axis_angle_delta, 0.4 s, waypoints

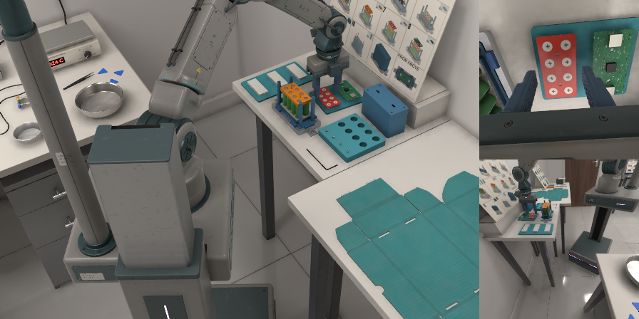R 505 -386 842, 0 -1 -100, 42 -91 1, 55. Base. Camera -835 -232 1899, 71 6 -70, 2 -100 -6

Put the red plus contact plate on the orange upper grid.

position: 0.0 0.0 -1.7
base: 0.0 0.0 0.0
